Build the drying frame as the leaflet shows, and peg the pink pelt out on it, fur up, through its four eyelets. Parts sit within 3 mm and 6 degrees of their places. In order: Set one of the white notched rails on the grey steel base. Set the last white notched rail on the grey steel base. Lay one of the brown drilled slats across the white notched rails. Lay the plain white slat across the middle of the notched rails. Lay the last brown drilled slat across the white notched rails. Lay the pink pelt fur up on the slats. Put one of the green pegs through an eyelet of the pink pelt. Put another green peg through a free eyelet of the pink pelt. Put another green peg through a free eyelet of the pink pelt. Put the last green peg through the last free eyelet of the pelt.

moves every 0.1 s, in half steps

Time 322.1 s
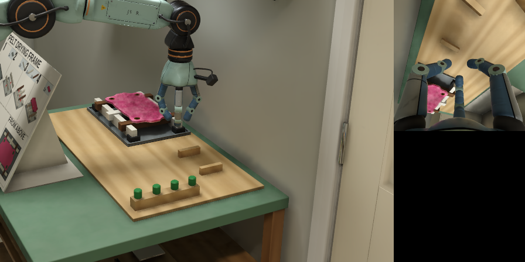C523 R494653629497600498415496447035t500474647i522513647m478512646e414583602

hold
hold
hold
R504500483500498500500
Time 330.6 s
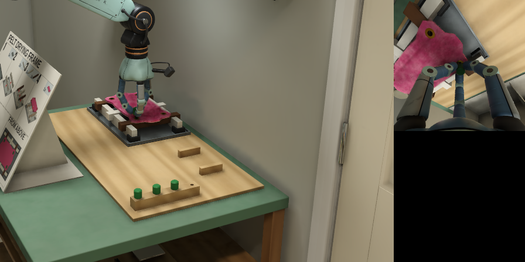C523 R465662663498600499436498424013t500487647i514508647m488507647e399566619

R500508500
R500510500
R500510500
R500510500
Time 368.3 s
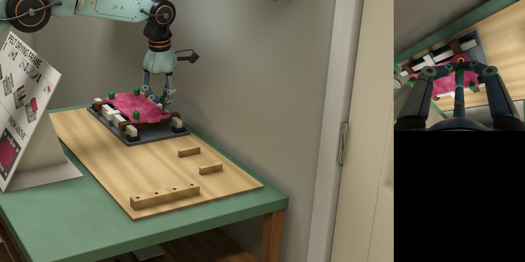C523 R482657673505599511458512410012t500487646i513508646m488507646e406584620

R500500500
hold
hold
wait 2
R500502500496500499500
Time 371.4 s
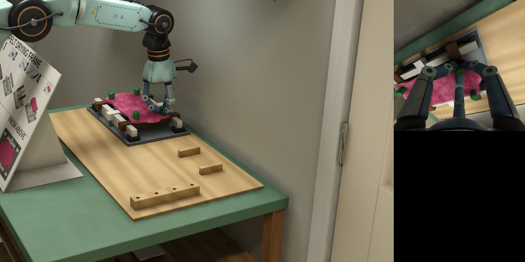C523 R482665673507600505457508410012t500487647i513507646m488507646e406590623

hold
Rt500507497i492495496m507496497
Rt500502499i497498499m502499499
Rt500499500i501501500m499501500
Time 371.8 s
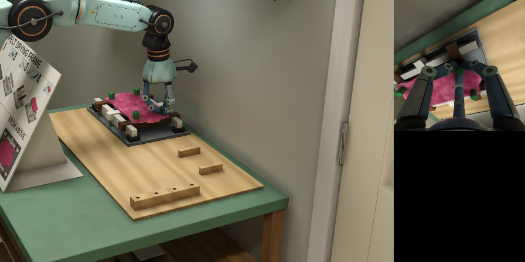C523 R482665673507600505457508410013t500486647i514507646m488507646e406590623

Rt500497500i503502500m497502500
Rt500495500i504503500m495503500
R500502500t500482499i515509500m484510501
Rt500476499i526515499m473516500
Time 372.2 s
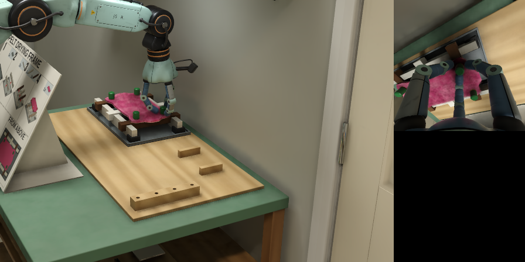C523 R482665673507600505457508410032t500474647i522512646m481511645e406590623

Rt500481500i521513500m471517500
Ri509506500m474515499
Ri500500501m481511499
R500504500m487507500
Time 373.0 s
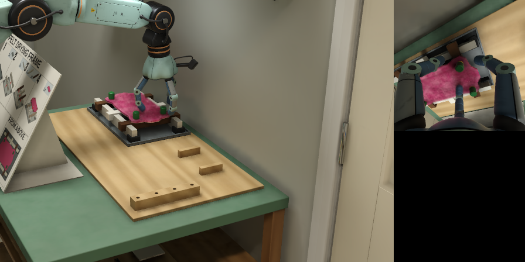C523 R482662673506600505457507410074t500460647i535520647m452527646e406590623

R497444493m513493501
R494434484m511494500
R484442458499500502500m506496500
R472460431
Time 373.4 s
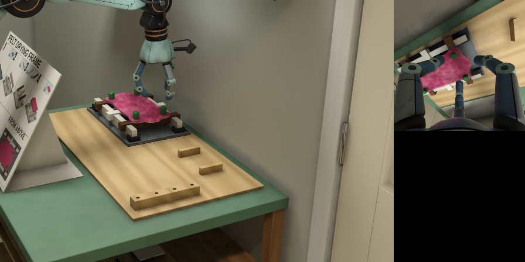C523 R480649667506600505457507410065t500460647i535520647m464521647e404576619

R466476415499500502500
R464486406498500503500
R461492407497500505500
R461492407497500505500
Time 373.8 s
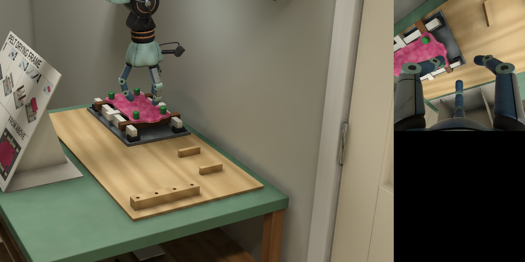C523 R472646646505600504457506410064t500460647i535520647m465520647e397554608

R463490408495500504500
R464490406495500504500
R464492406497500505500
R464492409497500505500
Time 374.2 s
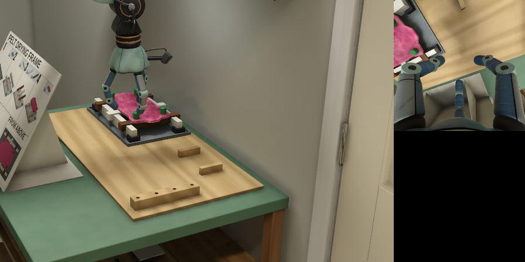C523 R464644625502600502457503410064t500460647i535520647m465520647e392542598

R465492412497500505500
R466492417
R476494438496500502500
R484496458
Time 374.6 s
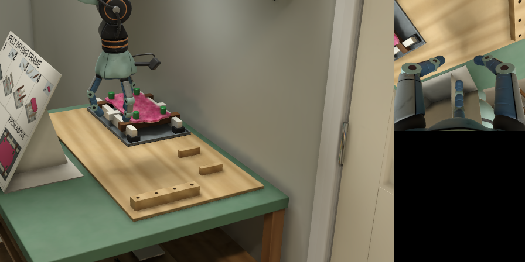C523 R458643609501600500457501410064t500460647i535520647m465520647e387535591

R492498480
R499498494
hold
hold
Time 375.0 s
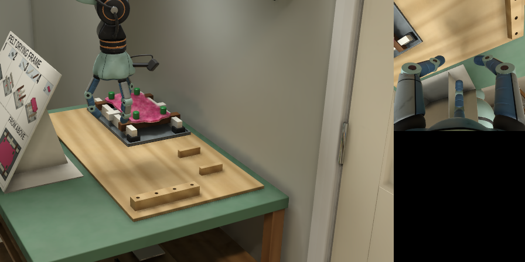C523 R458642608500600500457500410064t500460647i535520647m465520647e386534590

hold
hold
hold
hold
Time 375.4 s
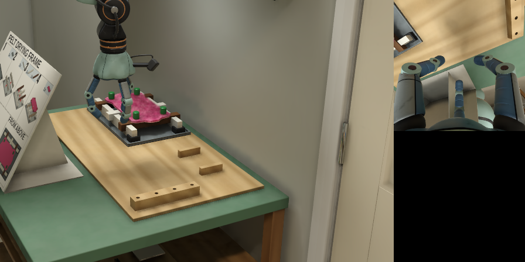C523 R458642608500600500457500410064t500460647i535520647m465520647e386534590

hold
hold
hold
hold
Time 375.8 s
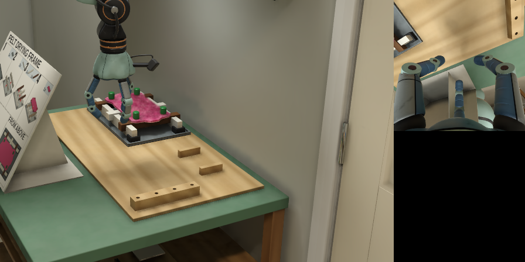C523 R458642608500600500457500410064t500460647i535520647m465520647e386534590

done
